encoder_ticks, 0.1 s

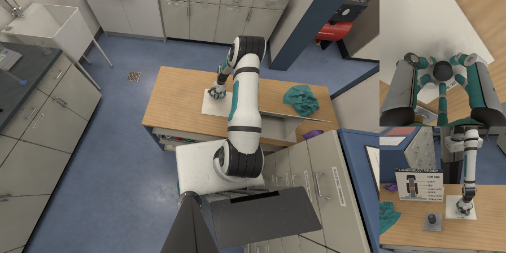R joints 13 63 84 0 32 13, 629 -135 32, 0 0 -100, 89 -45 0, 58, tips 0 -37 147, 35 -12 147, 22 30 147, -22 30 146, -35 -12 147. Torso joints 862. Base. Camera 2 177 934, 40 -6 -92, -15 -99 0
2200,2764,3009,2048,2418,2199,58,0,-37,147,35,-12,147,22,30,147,-22,30,146,-35,-12,147,862,0,0,2048

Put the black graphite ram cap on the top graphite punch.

2200,2772,3005,2048,2413,2199,58,0,-36,147,36,-12,147,21,29,146,-22,30,146,-35,-11,147,862,0,0,2048
